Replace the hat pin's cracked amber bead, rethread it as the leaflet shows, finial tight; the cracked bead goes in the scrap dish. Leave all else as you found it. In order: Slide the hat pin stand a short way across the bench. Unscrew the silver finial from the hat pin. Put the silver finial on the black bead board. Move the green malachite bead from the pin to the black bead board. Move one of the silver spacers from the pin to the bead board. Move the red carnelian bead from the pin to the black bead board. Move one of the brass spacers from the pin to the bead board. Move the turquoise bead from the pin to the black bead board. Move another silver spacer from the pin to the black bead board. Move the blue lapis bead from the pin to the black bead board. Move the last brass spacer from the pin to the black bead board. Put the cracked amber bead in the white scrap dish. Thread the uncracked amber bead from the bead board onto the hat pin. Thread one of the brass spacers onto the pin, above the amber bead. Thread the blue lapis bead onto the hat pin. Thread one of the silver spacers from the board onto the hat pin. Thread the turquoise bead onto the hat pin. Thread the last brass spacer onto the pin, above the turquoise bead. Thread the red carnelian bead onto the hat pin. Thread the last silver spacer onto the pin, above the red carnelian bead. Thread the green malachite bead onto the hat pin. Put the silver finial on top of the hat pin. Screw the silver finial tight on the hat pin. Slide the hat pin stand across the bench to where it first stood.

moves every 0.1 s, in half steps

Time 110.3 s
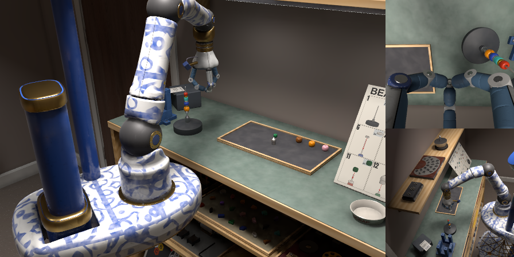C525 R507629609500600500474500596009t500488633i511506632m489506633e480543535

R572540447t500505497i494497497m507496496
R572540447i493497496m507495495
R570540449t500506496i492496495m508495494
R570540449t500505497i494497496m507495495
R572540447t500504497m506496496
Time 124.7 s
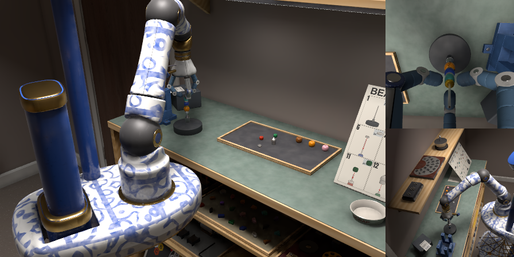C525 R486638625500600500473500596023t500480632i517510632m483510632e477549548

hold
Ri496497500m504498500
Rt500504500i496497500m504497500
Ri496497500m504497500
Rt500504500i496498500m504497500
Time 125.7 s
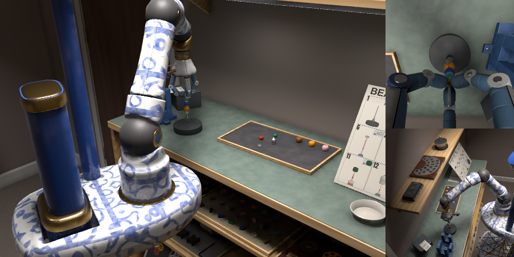C525 R486638625500600500473500596008t500488632i510505632m489506632e477549548

Rt500503498i495498497
Rm507496496
Rt500504497i494497496m508496495
Ri493496495
R500494500t500505497m509495494
R500480500
R500462500t500503498i495498497m506497496
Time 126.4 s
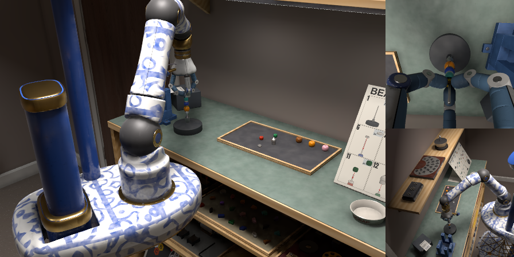C525 R486636625500600500473500596008t500488632i510505632m489506632e477548547

R500448500
R500444500
R500450500
R514464495
R541478489
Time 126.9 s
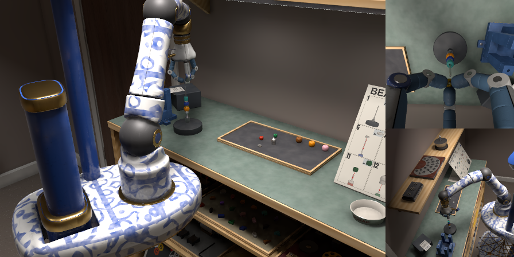C525 R487623624500600500473500596008t500488632i510506632m489506632e476546544

R568496481
R586514474
R594530473
R594542473
R592548473
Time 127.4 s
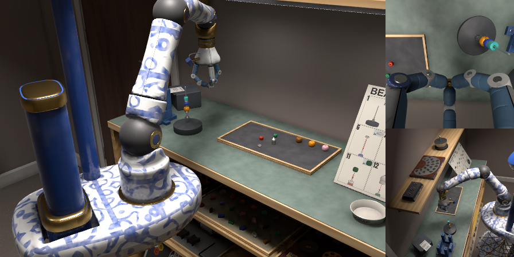C525 R510628618500600500473500596008t500488632i510506632m489506632e484548542

R590548474
R588548474t500504497i494497495m507496495
R588548474t500503498i494498496m506496496
R590548472i495498496m506497496
R590548472t500504498i494497496m507496496
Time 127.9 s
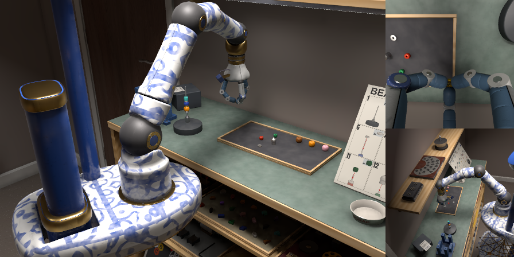C525 R535642610500600500473500596008t500488632i510506632m489506633e496554543

R588550474t500504497m508496495
R582556476t500505497i493496495m508496494
R568568481
R545582487
R523580494
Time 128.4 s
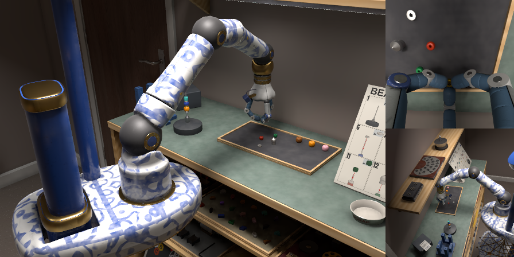C525 R555660605500600500473500596008t500488632i510505632m489506633e509565546

R508562497
R500536498
hold
R498502500t500503498i495498497m506497496
hold
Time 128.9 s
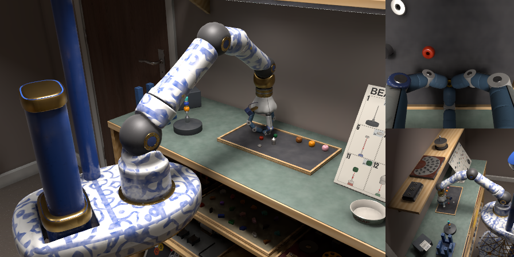C525 R556669604500600500473500596008t500488632i510505632m489506633e511568548

hold
Rt500502499i497499498m503498498
R500500500t500501500i499500500m501500500
Rt500499500i501500500m499501500
Rt500498500i502501500m498501500
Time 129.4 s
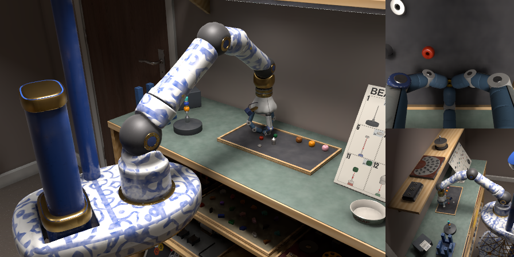C525 R556669604500600500473500596008t500488632i510506632m489506633e511568548

Rt500497500i503501500m497501500
R500494500t500495500i504503500m496502500
R500476500t500494500i506504500m495504500
R498456500
R484432505m497502500
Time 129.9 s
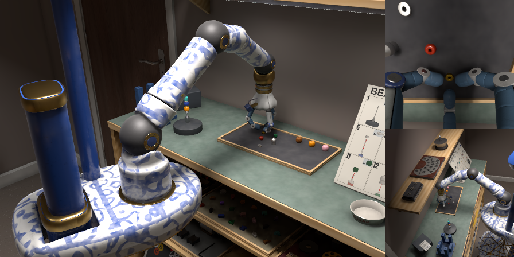C525 R556664604501600500473500596022t500481632i516509632m484510633e510566546

R467416510
R443422516
R422434522
R412444526
R410448526
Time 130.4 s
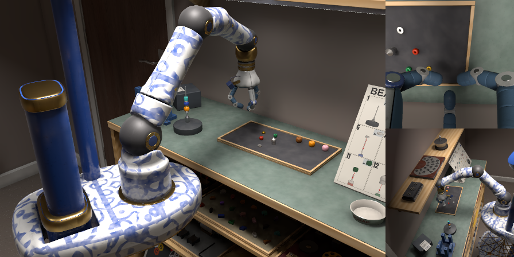C525 R538644609501600500473500596024t500480632i517510632m482510633e498555543

R410450526500500502500
R408450525
R410448528
R410450528
R410452528
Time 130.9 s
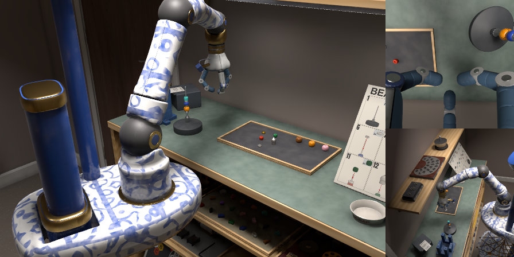C525 R513630617501600500473500596024t500480632i517510632m482510633e486548542

R408454527
R406468527
R408484525
R428496521
R451502514
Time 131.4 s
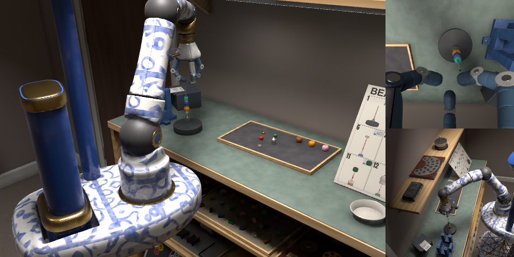C525 R489623624501600500473500596024t500480632i517510632m482510633e477546544

R475502506
hold
R500500500
hold
R500504500
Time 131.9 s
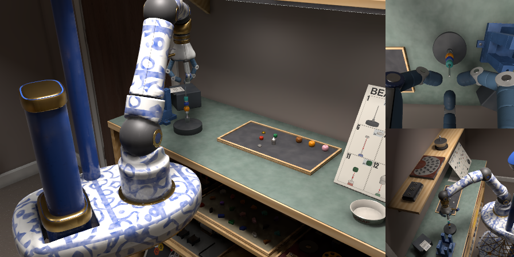C525 R485623625500600500473500596024t500480632i517510632m482510633e476547545

R502520500
R502538500
R500556498
R500564498e499510514
R500558500
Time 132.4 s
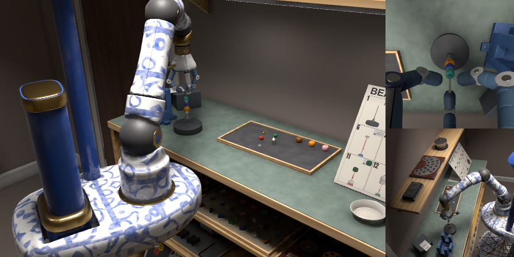C525 R486635624500600500473500596024t500480632i517510632m482510633e477548547

R498544500
R500522498
R500504500
hold
R500500500
Rt500503500i498499500m503499500
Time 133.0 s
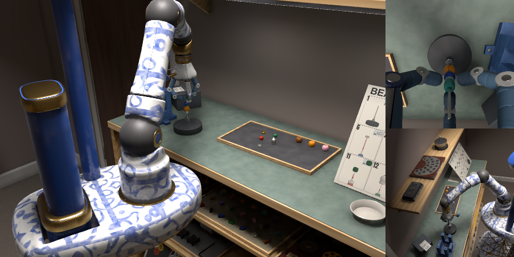C525 R486641625500600500473500596024t500480632i517510632m482510633e477550549

Rt500505500i496498500m505498500
Rm504497500
Rt500504500i496498500m504497500
Rt500504500i496498500m504497499
Ri496497500m505497499
